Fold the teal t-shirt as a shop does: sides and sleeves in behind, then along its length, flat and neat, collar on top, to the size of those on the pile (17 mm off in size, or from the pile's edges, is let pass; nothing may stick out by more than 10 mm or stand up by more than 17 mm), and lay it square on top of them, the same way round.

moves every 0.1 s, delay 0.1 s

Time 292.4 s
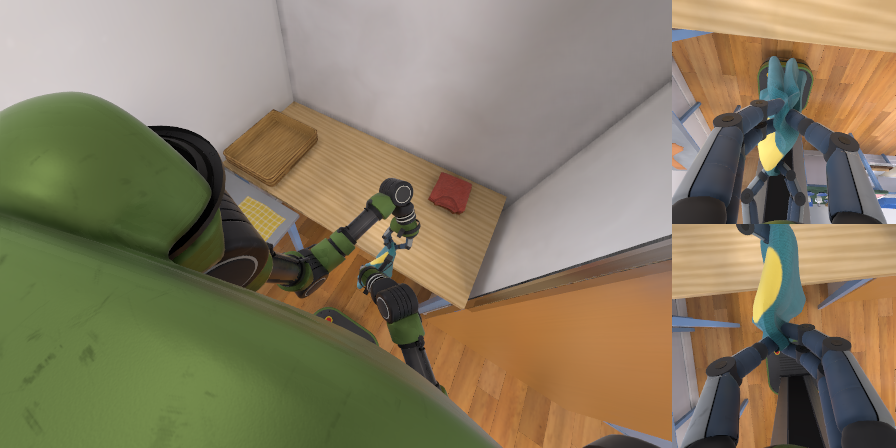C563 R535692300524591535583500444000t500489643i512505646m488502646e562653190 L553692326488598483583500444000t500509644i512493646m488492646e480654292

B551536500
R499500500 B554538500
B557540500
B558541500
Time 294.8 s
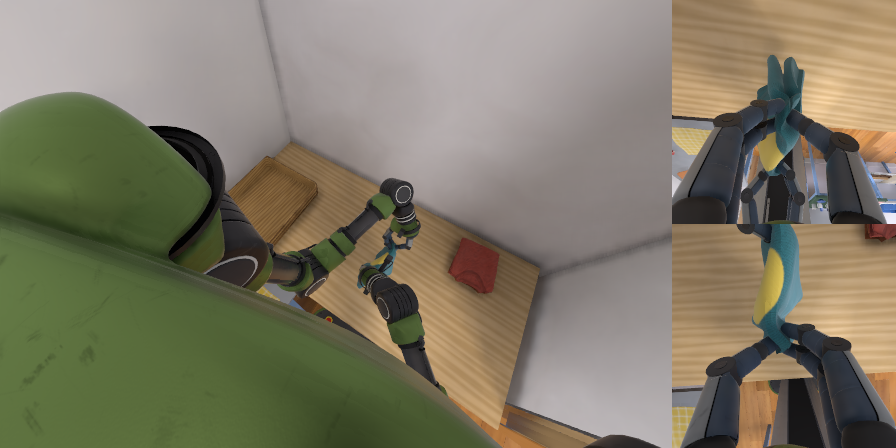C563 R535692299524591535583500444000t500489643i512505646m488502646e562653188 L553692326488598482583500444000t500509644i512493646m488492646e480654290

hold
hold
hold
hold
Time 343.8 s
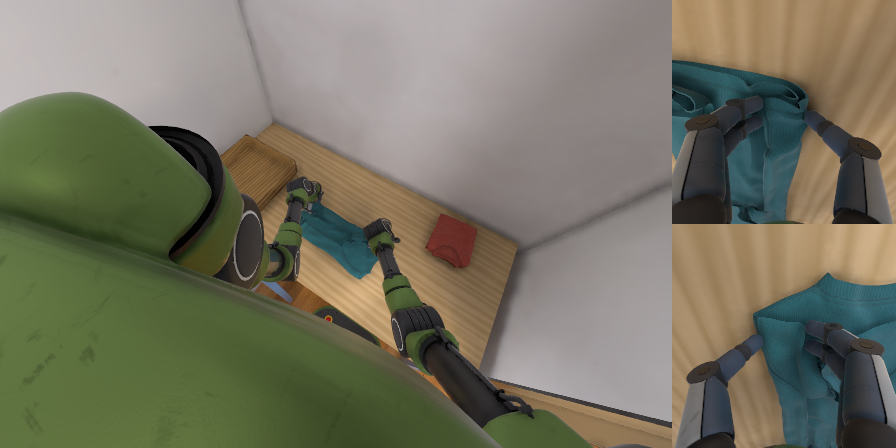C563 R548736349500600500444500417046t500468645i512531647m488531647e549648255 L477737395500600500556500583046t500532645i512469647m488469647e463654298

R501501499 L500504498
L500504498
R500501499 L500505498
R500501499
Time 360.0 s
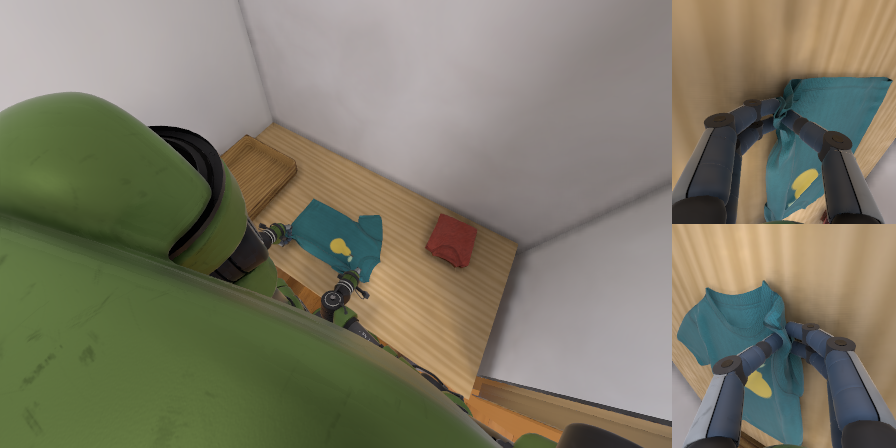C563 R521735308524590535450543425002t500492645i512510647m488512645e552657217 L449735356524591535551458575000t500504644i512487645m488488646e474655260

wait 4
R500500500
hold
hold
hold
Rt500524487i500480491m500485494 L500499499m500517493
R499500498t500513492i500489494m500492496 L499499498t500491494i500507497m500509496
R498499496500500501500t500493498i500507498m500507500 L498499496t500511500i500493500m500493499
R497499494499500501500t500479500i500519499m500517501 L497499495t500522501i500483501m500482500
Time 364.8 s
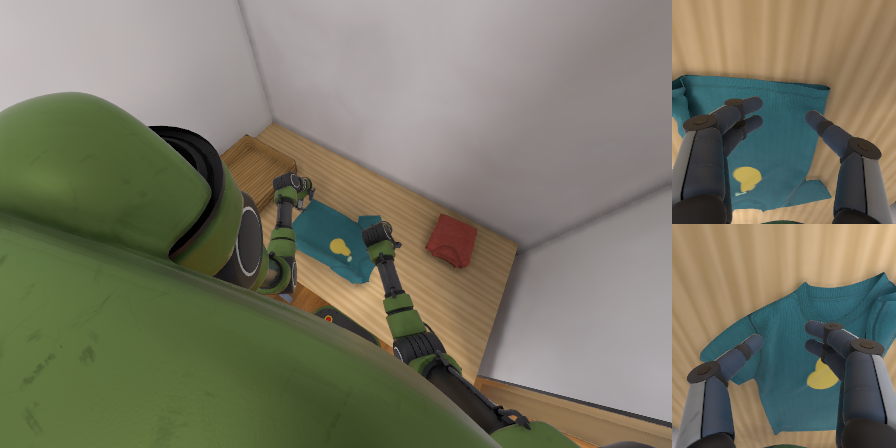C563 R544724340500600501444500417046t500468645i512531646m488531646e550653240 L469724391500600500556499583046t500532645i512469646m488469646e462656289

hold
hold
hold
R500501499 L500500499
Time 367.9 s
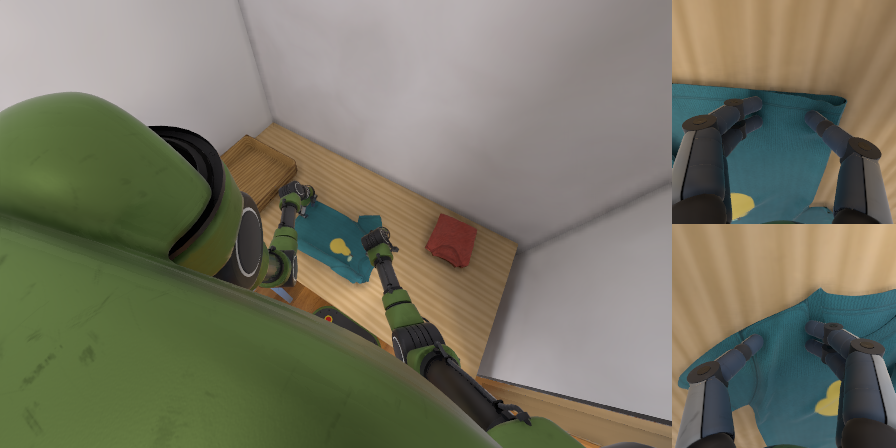C563 R545738340500600501444500417046t500468645i512531646m488531646e549652246 L470738391500600500556500583046t500532645i512468646m488469646e462655295

Rt500504500i500497500m500496500 Lt500496500i500504500m500504500
Rt500505500i500496500 Li500505500
Rt500505500m500495500 L500503498t500495500m500504500
R500502499t500505500i500496500m500495500 Lt500496500i500505500m500504500
Rt500505500i500496500 Lt500496500i500505500m500504500
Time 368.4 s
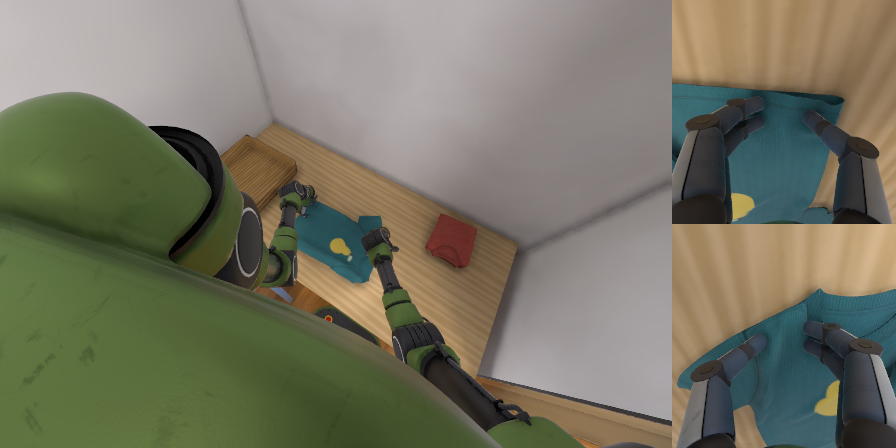C563 R545738341499600500444500417039t500472645i512529646m488529646e549652246 L470738392500600500556500583041t500529645i512471646m488471646e462655295

Rt500505500i500496500m500496500 L500502498t500496500m500504500
Rt500505500i500496500m500496500 Lt500496500i500504500m500504500
Rt500505500i500496500m500496500 L500503498t500496500i500504500m500504500
Rt500505500m500496500 Lt500496500i500504500m500504500
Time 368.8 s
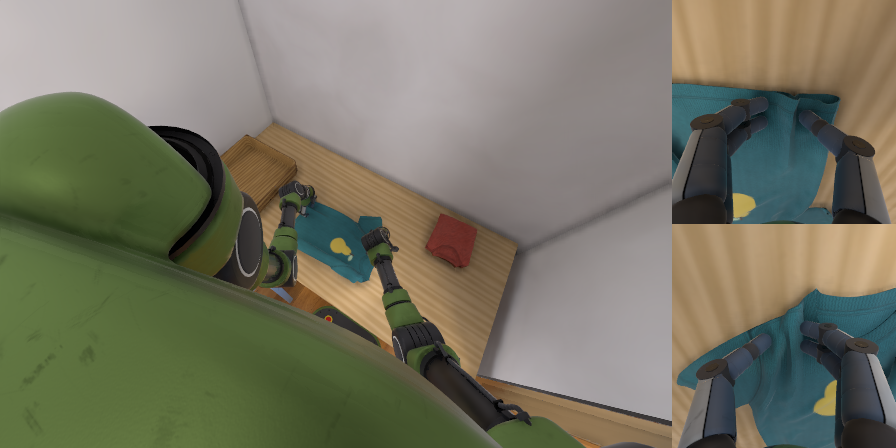C563 R545738341499600500444500417030t500478645i512525646m488525646e549652246 L470738391500600500556500583033t500525645i512475646m488475646e462655295

Rt500505500i500496500m500496500 Lt500496500i500504500
Rt500505500m500496501 Lt500496501i500504501m500504501
Rt500505500i500497501m500496501 Lt500496501i500504501
Rt500505500i500497501m500496500 Lt500496500i500504500m500504500
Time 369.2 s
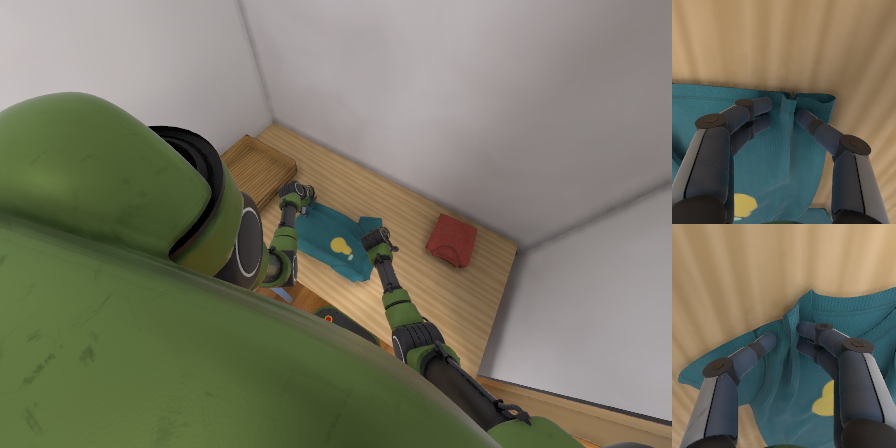C563 R545738341499600500444500417020t500484645i512521646m488521646e549652246 L470738392500600501556500583025t500521645i512479646m488479646e462655295

Rt500505500i500496501m500495500 Lt500495500i500505500m500505500
R501503498t500505500i500495500m500495500 Lt500495500i500505500m500505500
Rt500505500i500495500m500495500 Lt500495500i500505500m500504500
Rt500505500i500495500m500495500 Lt500495500i500505500m500505500
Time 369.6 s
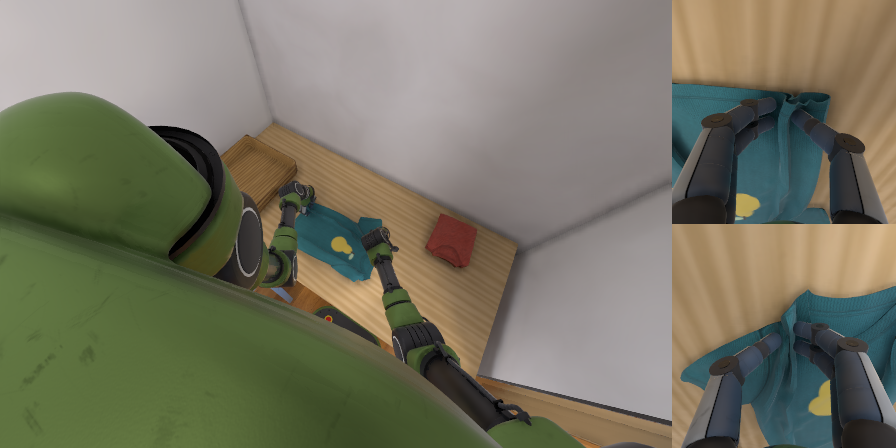C563 R545738341499600500444500417011t500489646i512517646m488517647e549652246 L470738392500600501556500583015t500516645i512484647m488483646e462655295

R501502498t500505500i500496500m500495500 Lt500495500i500505500m500505500
Rt500505500i500496500m500495500 Lt500495500i500505500
Rt500506500i500495500m500495500 Lt500495500i500505500m500505500
Rt500502499m500494500 Lt500495500i500505500m500505500
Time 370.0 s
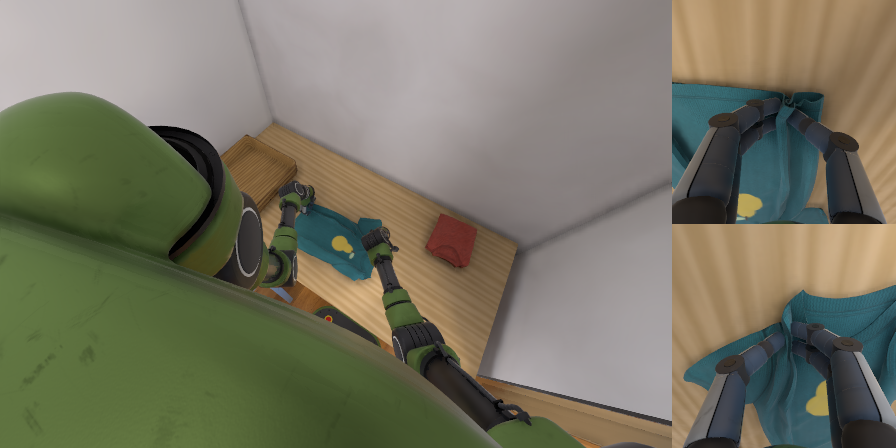C563 R545738341499600501444500417003t500493646i512514647m488513647e549652246 L470738392500600501556500583005t500511645i512489646m488488646e462655295

Ri500494500m500498500 L500503497t500497500i500505500m500505500
Ri500493499 L500503497t500501500i500506500m500506500
Ri500493499m500499499 Lt500500499i500506499m500506499
Rt500507497i500495498m500494498 Li500507499m500507499
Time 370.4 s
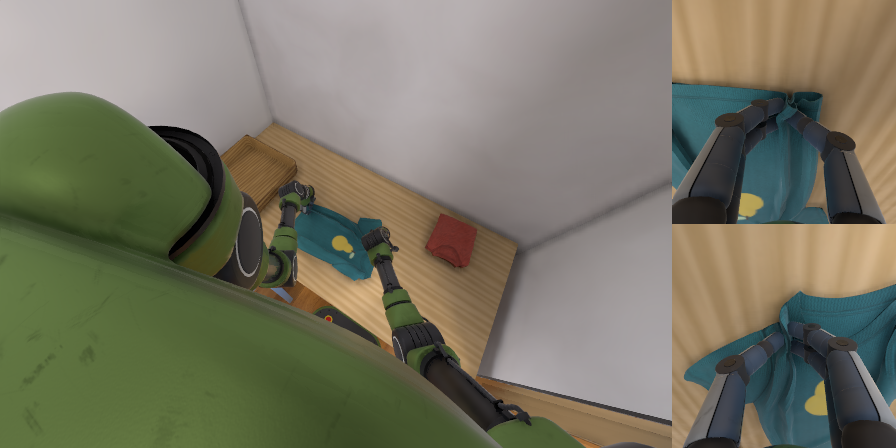C563 R545737341499600501444500417002t500492647i512511647m488512647e549652246 L470737392500600501556500583001t500510646i512493647m488491647e462655295

Rt500516492i500489495m500488495 L501503498i500504499m500507499
R500502498t500523487i500483492m500482492 Lt500495498i500504498m500504498
Rt500525485i500482491m500480491 Lt500486494i500511495m500510495
R500502498 Lt500478488i500517491m500516491
Lt500476487i500519490m500518491
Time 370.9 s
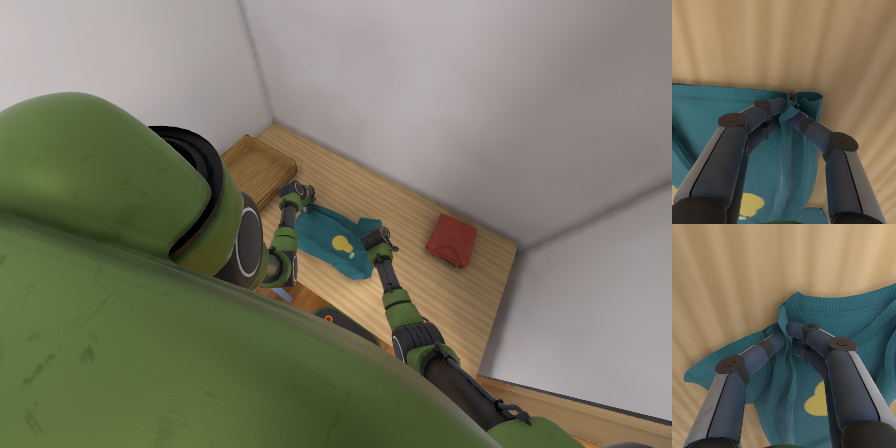C563 R545738341500600501444500417000t500493646i512510647m488511647e549652246 L470738391500600500556500583000t500511646i512495647m488494647e462655294

Lm500518491
hold
R501503498
L500503498
R501502498
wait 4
R500503498
hold
hold
R501502498
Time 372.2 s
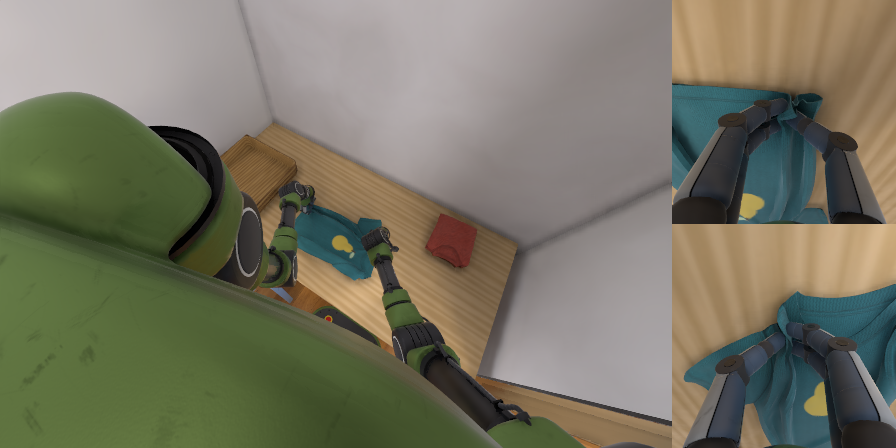C563 R545738341499600501444500417000t500493646i512510646m488511647e549652246 L470738391500600500556500583000t500509645i512496646m488495646e462655295

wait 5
R500503498
hold
hold
R501502498
R501500498 L500501498
R501497498500501499500 L501498498
R501493498 L501493498500500499500
R500487498 L500487498
R500480499501500499500 L500480499501500499500
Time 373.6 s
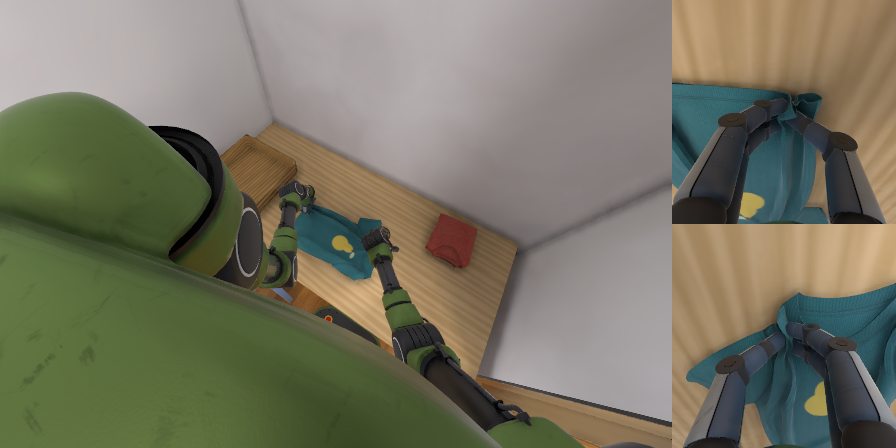C563 R545737340500600500443500418000t500494646i512510646m488511647e549652245 L470737391500600500556500583000t500509645i512496646m488496646e462655293

R501473498 L500473499
R502468499501500499500 L501467500502500499500
R502464500501500499500 L501463500
R502461501501500498500 L502460501502500499500
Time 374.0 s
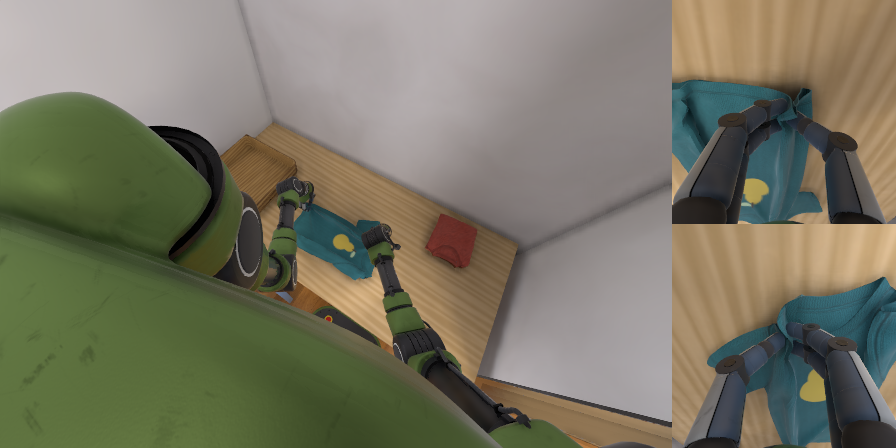C563 R546729340501600501443502418000t500494646i512510646m488511647e550653242 L470729391501600502556498583000t500509645i512496646m488496646e462656291

R503459502501500498500 L503459503501500499500
R504459503502500498500t500524486 L504458504502500498500
R506458505 L505458505502500498500
R507459506503500498500 L506458506503500498500
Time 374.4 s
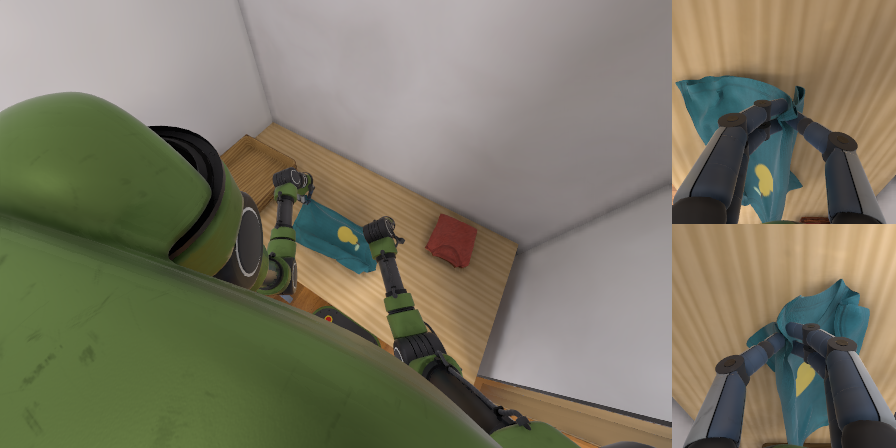C563 R547715341503600503443504418000t500494645i512510646m488511647e550653240 L471715392502600504556496583000t500509645i512496646m488496646e462656289

R508459507503500498500 L508458508503500498500
R509460508503500497500 L509459509503500498500
R510460510503500498500 L511460510503500498500
R511460511503500498500 L511460511503500497500
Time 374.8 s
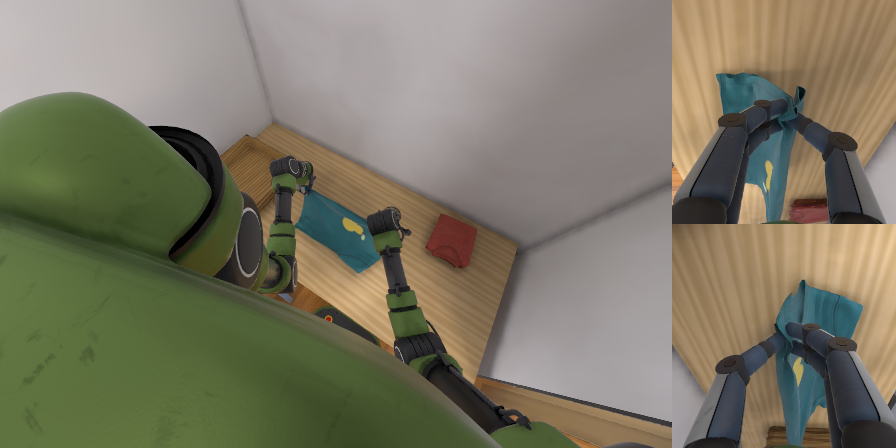C563 R549701344506600507443509418000t500494646i512510646m488511647e550653240 L473701395505600507556491582000t500509645i512496646m488496646e462656291

R511460511503500498500 L512460512503500497500
R512460512504500497500 L512460513503500497500
R512461513504500497500 L512461513504500498500
R513462513504500497500 L512462513504500498500
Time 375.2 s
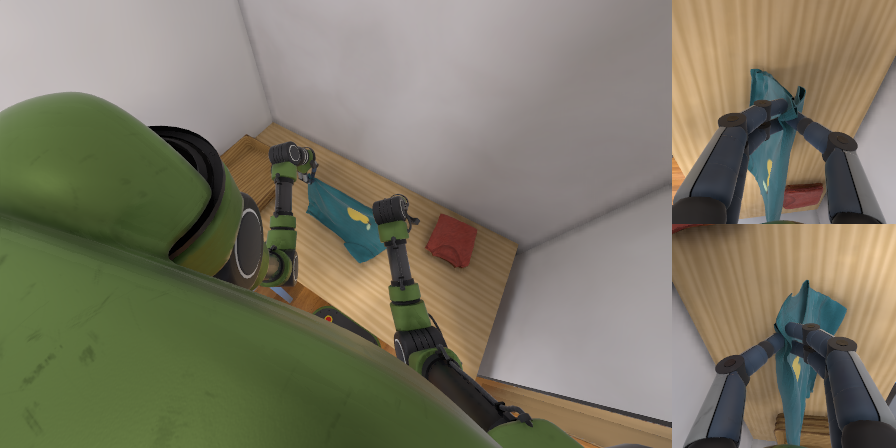C563 R553687348508599510444513418000t500494646i512509646m488511647e550652244 L477687400508599511556487582000t500509645i512496646m488496646e462655295

R513463514503500498500 L514462514504500498500
R514464515503500498500 L515463515503500497500
R515465517503500498500 L516465517503500497500
R517467518504500497500 L516467519503500497500
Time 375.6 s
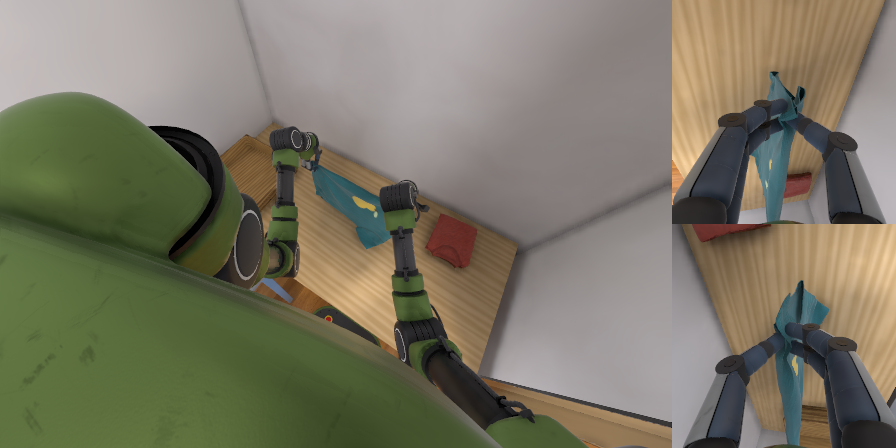C563 R558674354511598515444518419000t500494646i512509646m488510647e550650250 L482674405511598515555481581000t500509645i512496646m488496646e463653301

R518469520504500497500 L518469521504500498500
R519470522504500497500 L519470522504500498500
R520472523504500497500 L520471523504500497500
R520473524504500497500 L521472524504500497500
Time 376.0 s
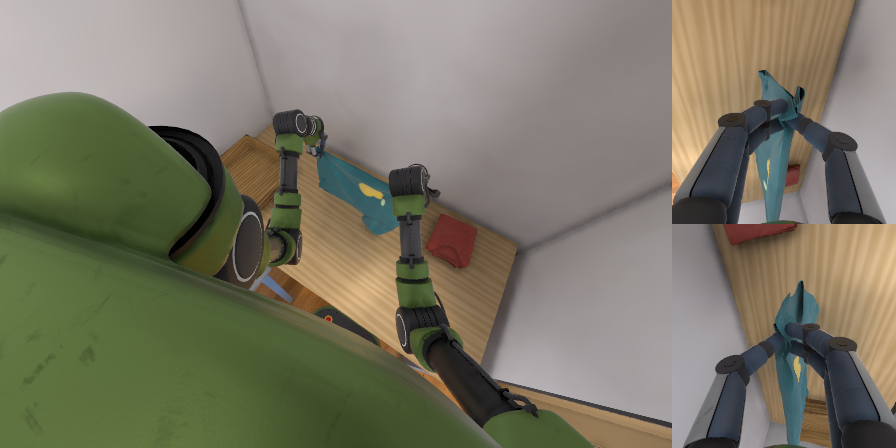C563 R564663361514597519445523420000t500494646i512509646m488510647e551647257 L488663413513597519555477580000t500509645i512496646m488496646e465650310

R521474524504500498500 L521473524504500497500
R521475524504500498500 L521474524504500498500
R520476523504500498500 L520476523504500498500
R519478521504500498500 L518478521504500498500
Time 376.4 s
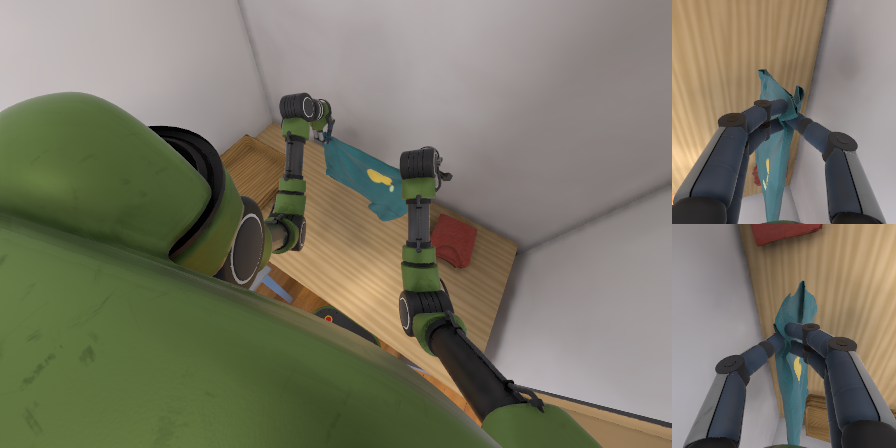C563 R571654370517596523446528421000t500494646i512509646m488510647e553642265 L495654422517596523554472579000t500509645i512496646m488496646e467646318

R516481518503500498500 L515481518504500498500
R513484515503500498500 L513483515503500498500
R510487511 L510487510
R508491507 L507490507
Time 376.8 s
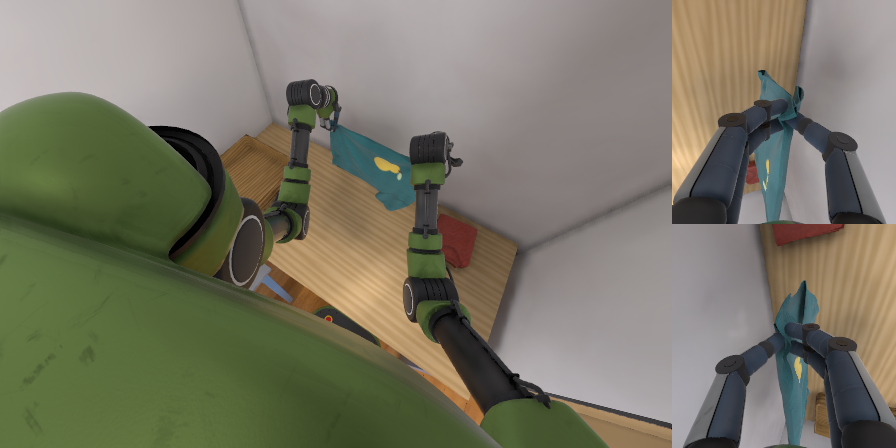C563 R577647377519595526446532422000t500494646i512509646m488510647e555638271 L501648429519595527553467578000t500509645i512496646m488496646e470642325

R505494504 L505494504501500499500
R503496501501499500500
L502497500
hold
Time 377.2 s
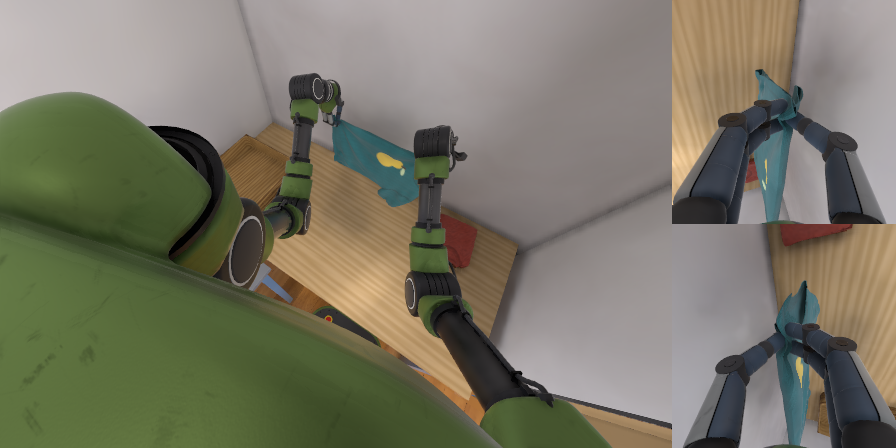C563 R579645380520594527447533422000t500494646i512509646m488510647e556636273 L503645431520594528553466578000t500509645i512496646m488496646e471641327

hold
hold
hold
hold
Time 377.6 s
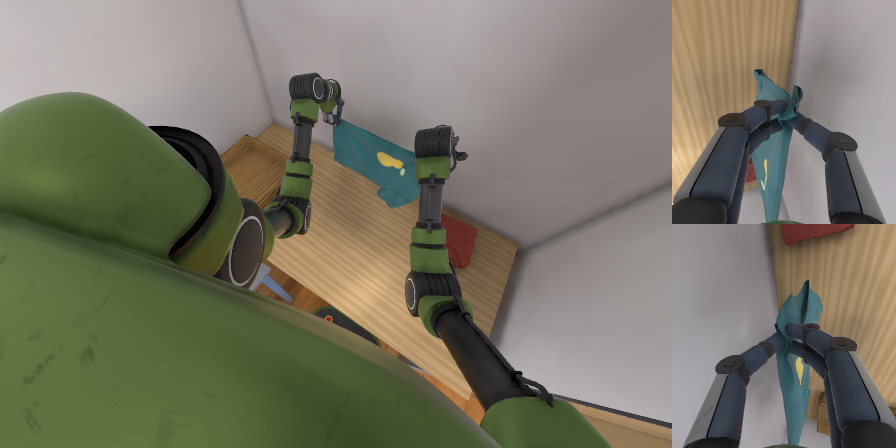C563 R579645380520594528447534422000t500494646i512509646m488510647e556636273 L503645432520594528553466578000t500509645i512496646m488496646e471640327

hold
hold
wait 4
L500500498
R501500497 L500501498
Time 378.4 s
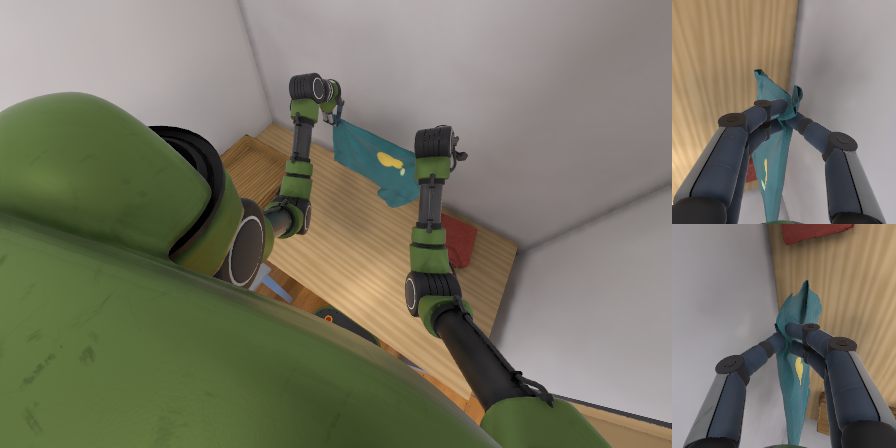C563 R579645380520594528447534422000t500494646i512509646m488510647e556636273 L503645432520594528553466578000t500509645i512496646m488496646e471640327

R501503496 L501504497
R502507495 L501506496
R502512494 L502511494
R502516492 L502515492501499501500
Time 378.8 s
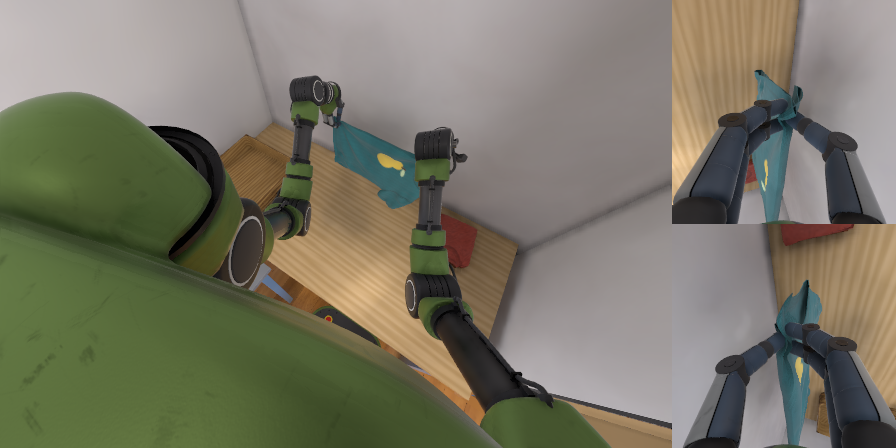C563 R579647379520594528447534422000t500494646i512509646m488510647e556637272 L503647431520594528553466578000t500509645i512496646m488496646e471641326

R502521490 L502520490
R501524488501500500500 L501524488
R499528485 L498526485
R496529482 L495528482
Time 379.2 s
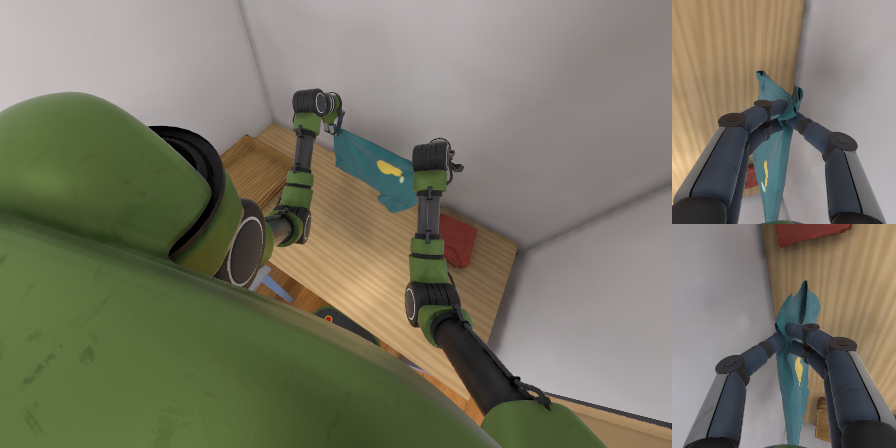C563 R580654376520594528447534422000t500494646i512509646m488510647e556640267 L504655428519594528552466578000t500509645i512496646m488496646e470644322

R493529479 L492528479
R490528477 L489527477
R488527476 L488527475
R486526475 L487526475
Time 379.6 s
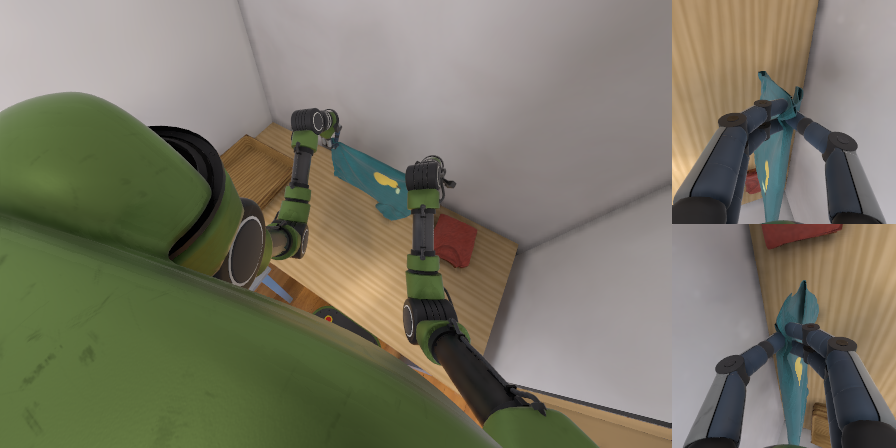C563 R577665370520594528447534422000t500494646i512509646m488510647e555645259 L501665422519594529552466578000t500509645i512496646m488496646e468649313

R486526474 L486526475
R486525474 L485525475
R485526474 L485525474
R485525475 L485524474
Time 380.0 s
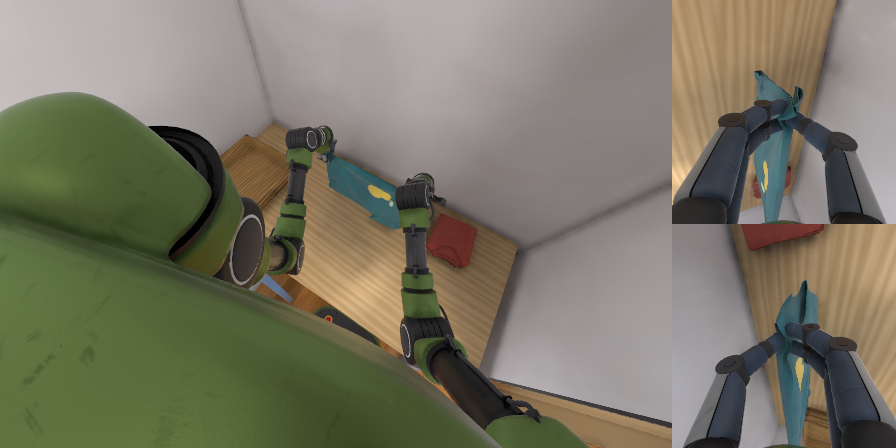C563 R572674362520594528447535422000t500494646i512509646m488510647e554650250 L496674413519594529552466578000t500509645i512496646m488496646e466653303

R485525474 L485524474
R484524474 L484524474
R484524474 L484524474
R484525474 L483524474
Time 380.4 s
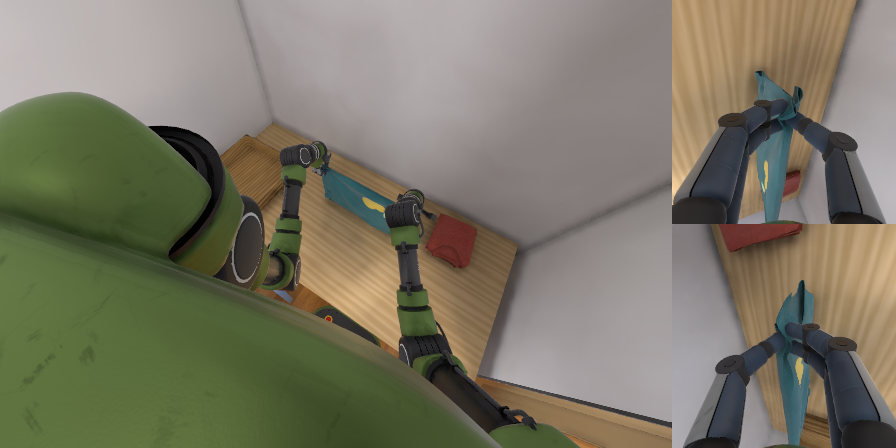C563 R566683353520594528447535422000t500494646i512509646m488510647e552653240 L490683405519594529552466578000t500509645i512496646m488496646e464655292

R484525474 L484525474
R484525474 L484524474
R484524474 L484524474
R484524474 L484523474
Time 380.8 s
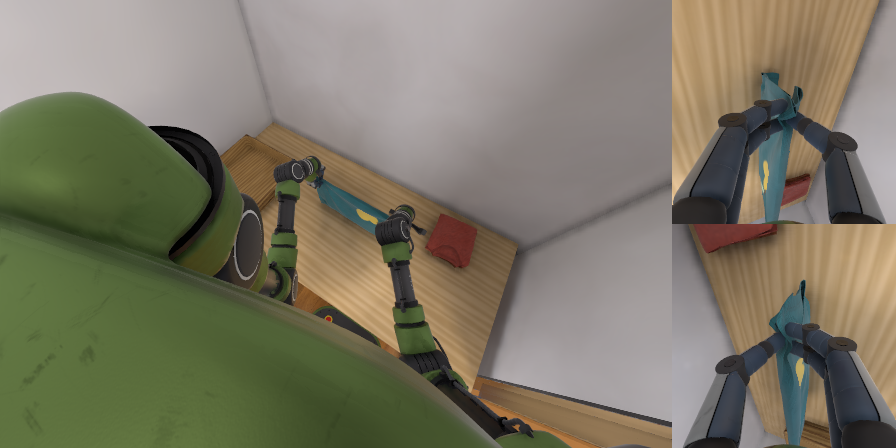C563 R561692345520594528447534422000t500494646i512509646m488510647e552656231 L485692396519594529552466578000t500509645i512496646m488496646e463657282

R484524475 L484524474
R484525475 L484524474
R484525475 L484525475
R484525474 L484525475
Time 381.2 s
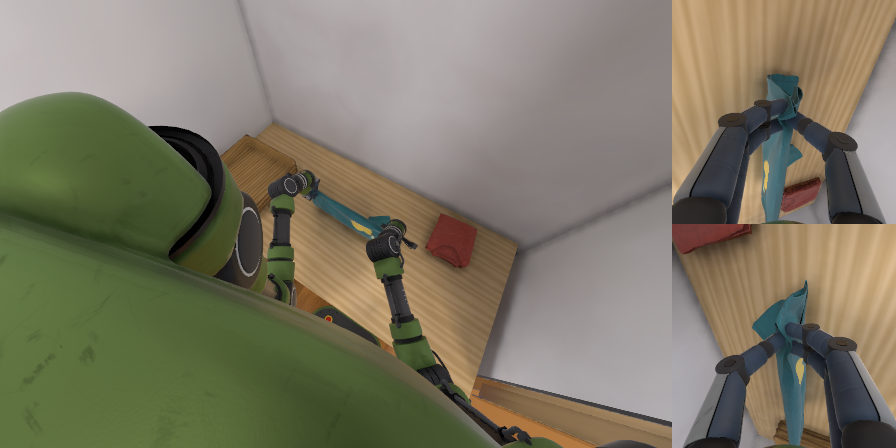C563 R554702335520594528447535422000t500494646i512509646m488510647e553657222 L478702387519594529552466578000t500509645i512496646m488496646e463657271

R484525475501500500500 L484525475
R485526475 L484525475501500500500
R484526475 L484525475
R484526475501500499500 L484525475
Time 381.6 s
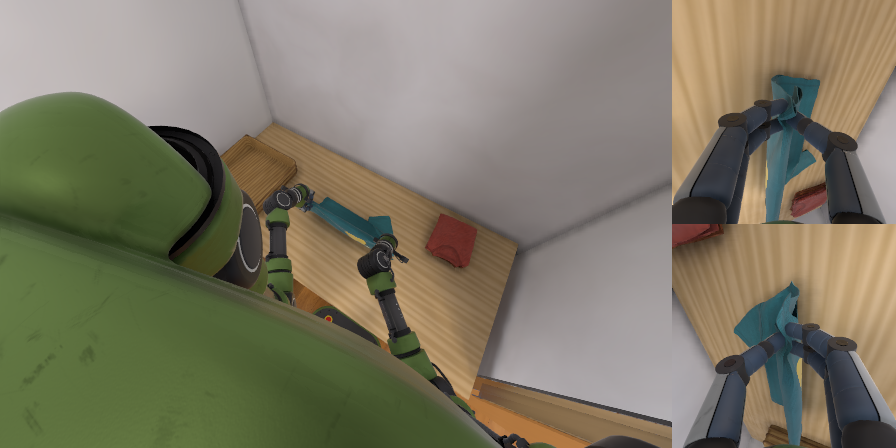C563 R548711327520594529447535423000t500494646i512509646m488510647e554657215 L472711379519594529552465578000t500509645i512496646m488496646e464656263

R484526475 L484526475501500499500
R484526475 L484526475
R484526475501500500500 L484525475
R484526475 L484525475501500500500
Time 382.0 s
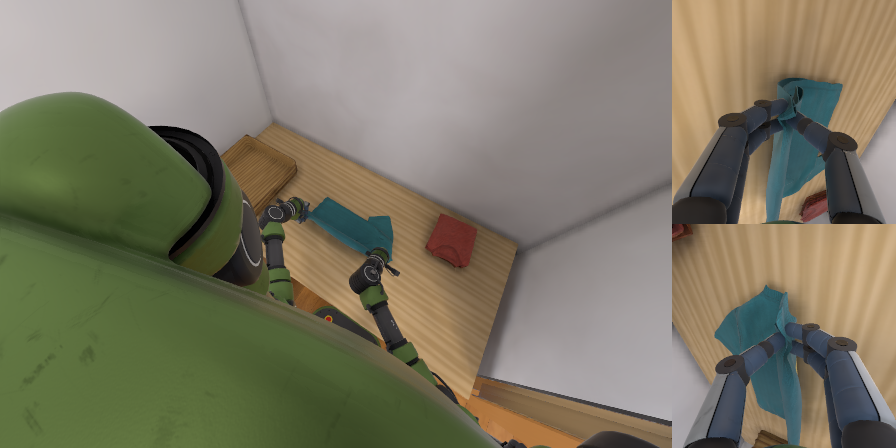C563 R543719320521593530447537423000t500494646i512509646m488510647e555657212 L467719372520593530552464577000t500509645i512496646m488496646e466656259

R484525475501500499500 L484524475
R484523475502500499500 L484524475502500499500
R485522475502500499500 L484522475502500499500
R485520476502500499500 L485519476503500498500
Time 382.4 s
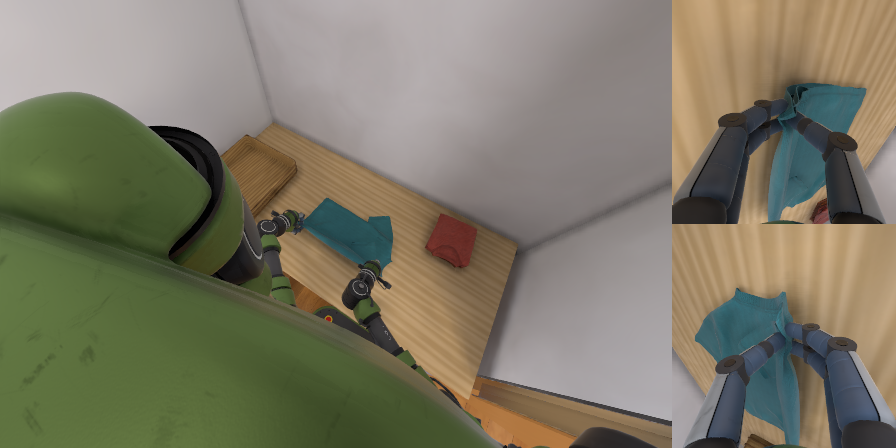C563 R537728311522592532448539424000t500494646i512509646m488510647e558657209 L461728362521592532552462577000t500509645i512496646m488496646e470655255

R487516479502500499500 L487516479
R488513482502500499500 L489513482502500499500
R491510486 L491510487
R494507490501500499500 L493507490501500499500
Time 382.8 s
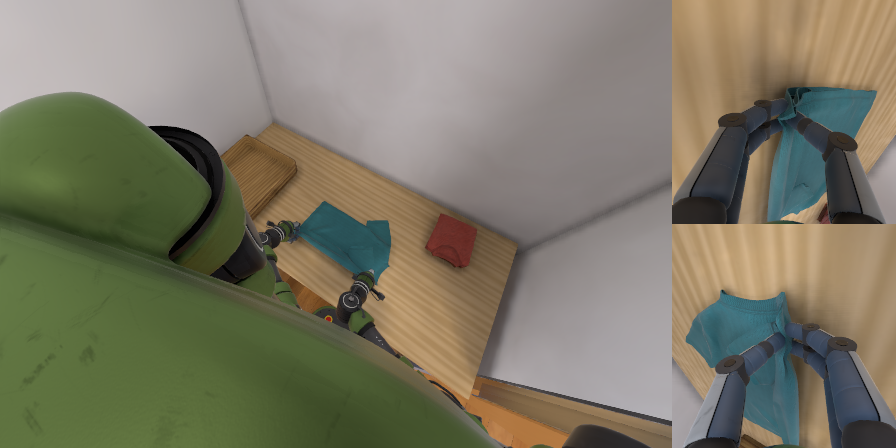C563 R533733305523591534448541425000t500494646i512509646m488510647e559657209 L457733356522591534551459576000t500509645i512496646m488496646e473654255

R496505494 L496504493
R498503496 L497502496
L499501497
hold
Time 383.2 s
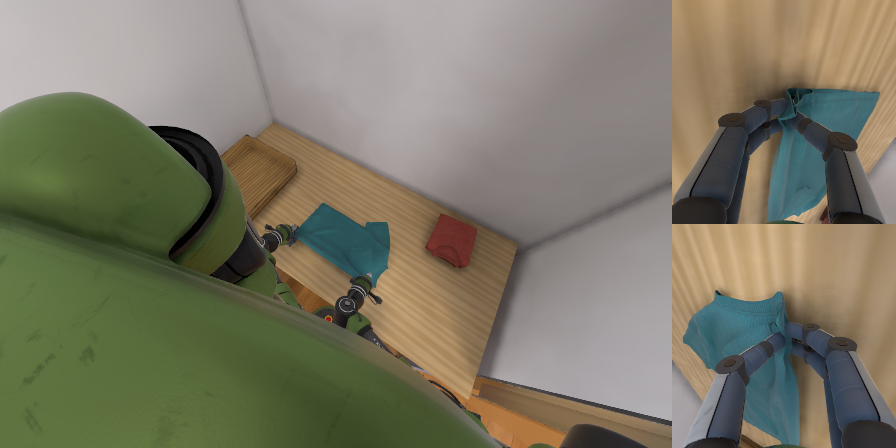C563 R532735303524591535449542425000t500494646i512509646m488510647e559657209 L456735354523591535551458575000t500509645i512496646m488496646e475654256

L500500499
hold
hold
hold
hold
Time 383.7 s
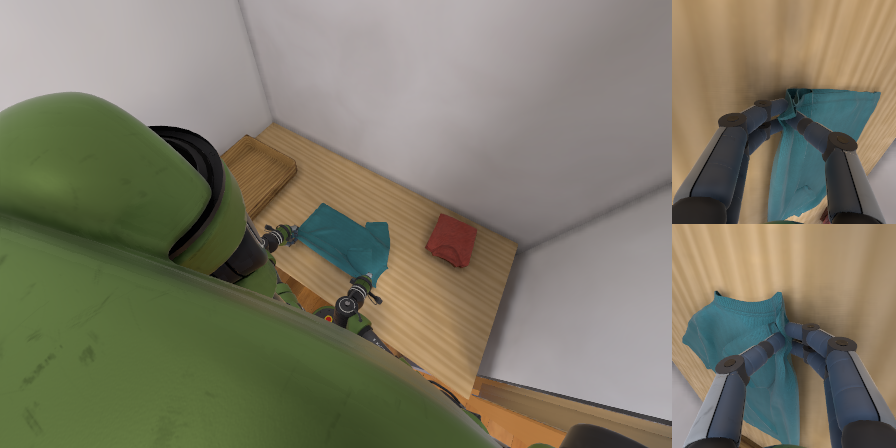C563 R532735303524591535449542425000t500494646i512509646m488510647e559657209 L456735354523591535551458575000t500509645i512496646m488496646e475654256

R499500500
L500500500
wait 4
Rt500523486m500482491 L499499499i500517491m500516491
R499499498t500513492i500491496m500490495 L499499498t500488493i500508495m500507495
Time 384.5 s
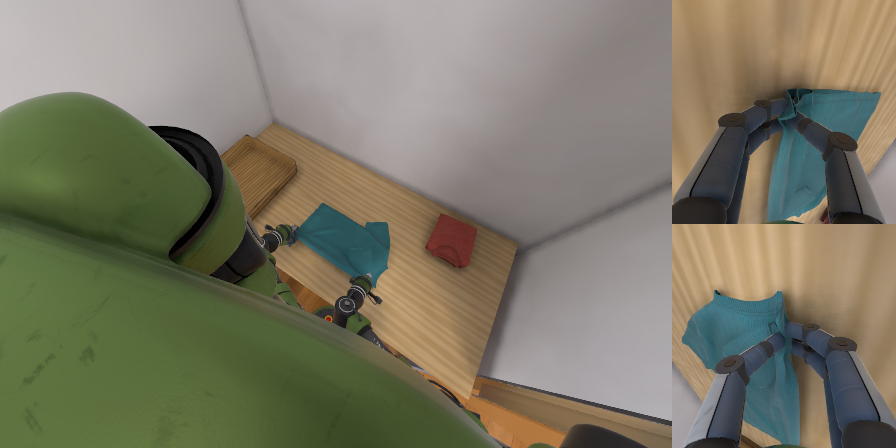C563 R532735303524591535449542425000t500494646i512509646m488510647e559657209 L456735354523591535551458575000t500509645i512496646m488496646e475654256

R498499497t500493498i500507499m500506499 L498498497t500506499i500490500m500489500
R498499496t500480500i500518500m500517500 L498498496t500518501i500478501m500478501
R498499496t500477501i500520501m500519501 L498498496t500521502i500476501m500478501
R498498496i500514501m500514501 L498499496m500483501
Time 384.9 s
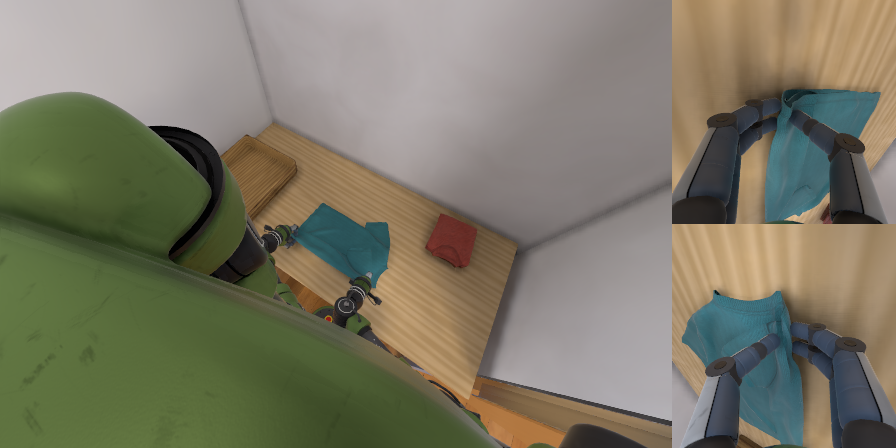C563 R531735302524591535449542425020t500482645i512519646m488519646e559657209 L455735354523591535551458575019t500519645i512483647m488483646e475654256

R497498496t500493500m500506500 L498499496t500507500i500493500m500492500
R497498495500499501500i500501500 L498499496t500501500m500497500
R497499495 L497499496
R498499495 L497499496
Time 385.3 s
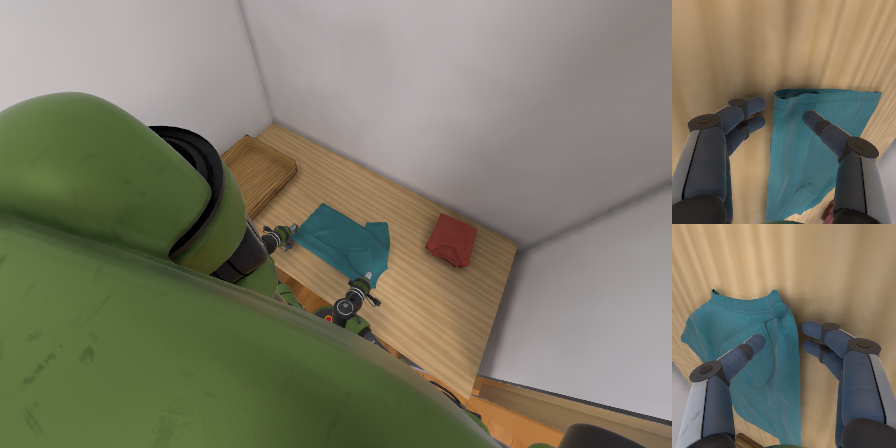C563 R530734301523591535449542425040t500471645i512528646m488528646e559657209 L454734352523591535551458575041t500529645i512472647m488472647e476654255

R498499496499500500500 L497498496499500501500
R498499496 L498498496
R498499496 L499499496
R498499497 L499499497
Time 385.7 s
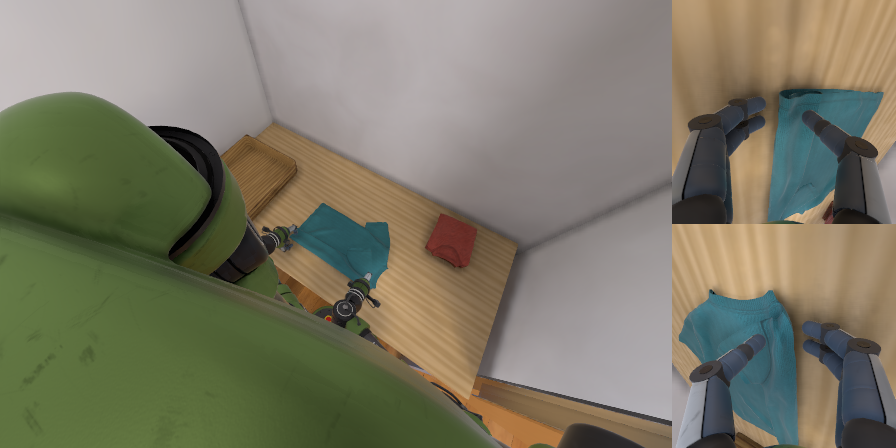C563 R529734300523591534449541425040t500471645i512528646m488528646e560657208 L453734351523591534551459576040t500529645i512472647m488472647e477654255

R499498497500500501500 L499498497
R499496498499500501500 L499495498499500500500
R500490499498500502500 L499490498498500501500
R499484500496500503500 L500485499496500503500
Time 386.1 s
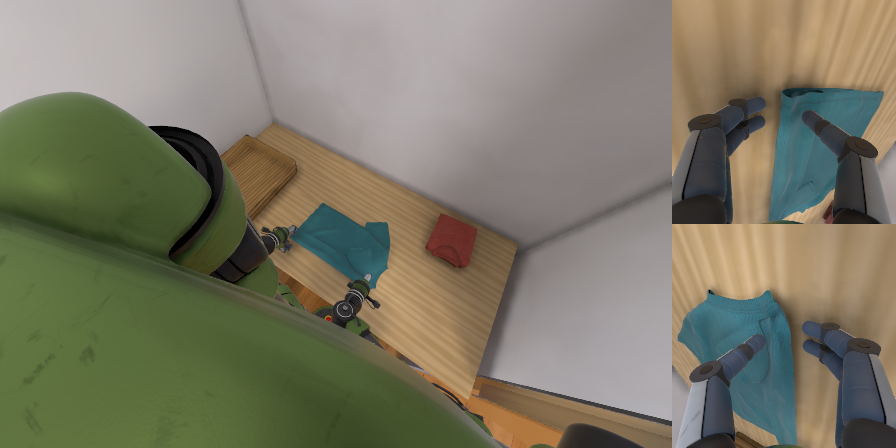C563 R529733299522592533449540424040t500471645i512528646m488528646e561657208 L453733351522592533551460576040t500529645i512472647m488472647e477654255

R500477502494500504500 L501477500494500504500
R501472506493500505500 L503472503493500505500
R504470515493500505500 L507469509493500505500
R506471524493500504500 L512470515494500505500
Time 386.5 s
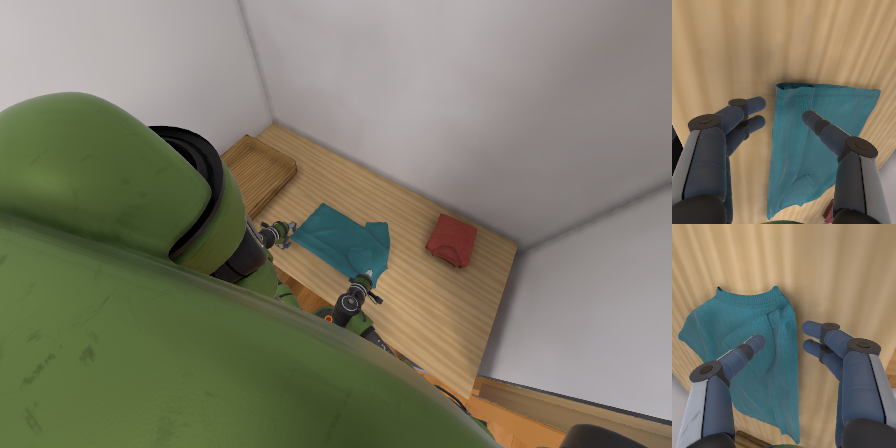C563 R529726300518595527447532422040t500471645i512528646m488528646e561656206 L453725351518595527553468578040t500529645i512472647m488472647e477653252

R509472533494500504500 L516472522494500504500
R511474538494500503500 L518474526494500503500
R512475540495500503500 L519476528495500503500
R512476541495500503500 L521476527495500503500
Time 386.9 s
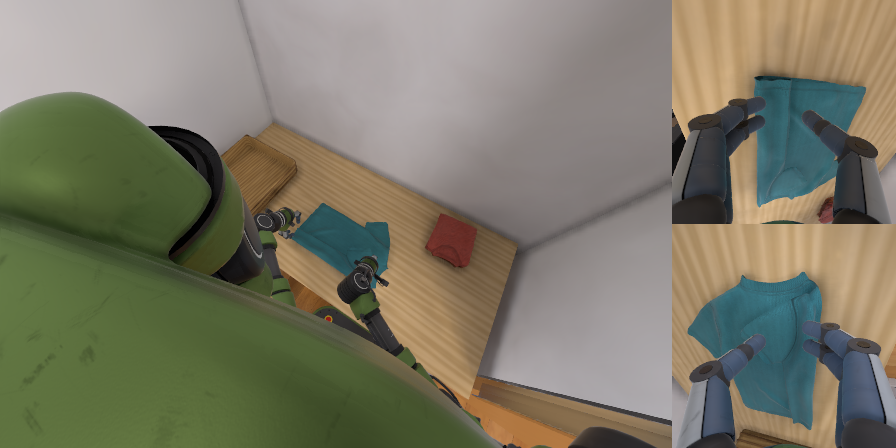C563 R532716311513597519445523419040t500471645i512528646m488528646e557657210 L459716359513597519555477581040t500529645i512472647m488472647e471654252

R512476541495500504500 L521477527495500504500
R513478541495500504500 L521477527495500504500
R513481542496500503500 L521481527495500503500
R513484543496500502500 L522484528496500502500
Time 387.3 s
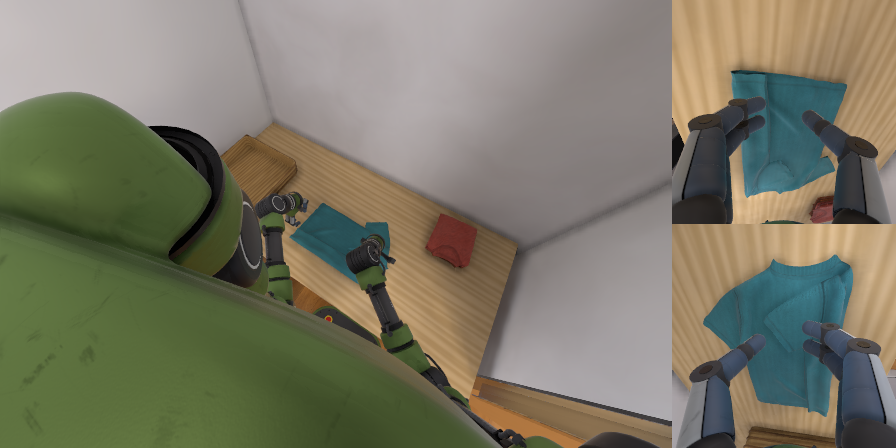C563 R536709326508599513445515418040t500471645i512528646m488528646e552657221 L466708368508599513556485582040t500529645i512472647m488472647e465656259

R513486544496500502500 L522487528496500502500
R514488545497500502500 L522488528496500502500
R514489545497500503500 L522489528497500502500
R514490545497500503500 L522490528497500502500
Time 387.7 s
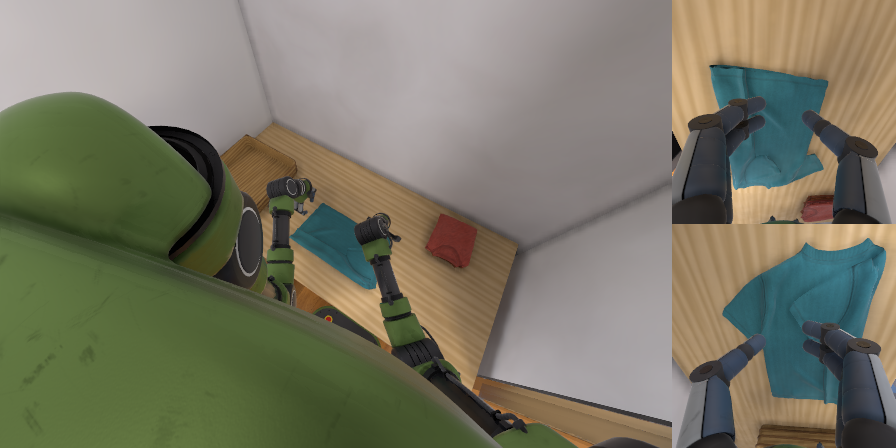C563 R541704341506600508444510418040t500471645i512528646m488528646e549654236 L473704378505600508556491583040t500529645i512472647m488472647e463657271

R514490545497500503500 L522490528497500502500
R514491544497500502500 L522490528497500502500
R513491542497500502500 L521491526497500502500
R512491538498500502500 L519492524497500502500
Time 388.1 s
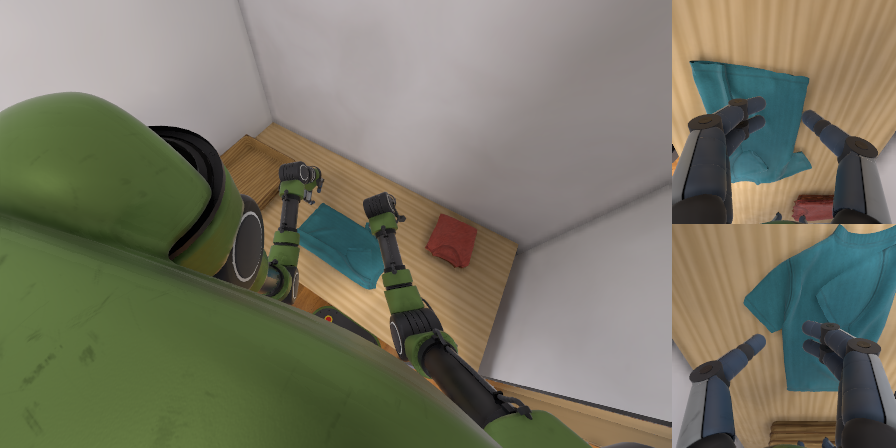C563 R546701357502600503444504417040t500471645i512528646m488528646e548648253 L481701388503600504556495583040t500529645i512472647m488472647e463657284

R510492530498500502500 L516493519498500502500
R507494522 L512494514498500502500
R505495514 L508495508
R503497507500500500500
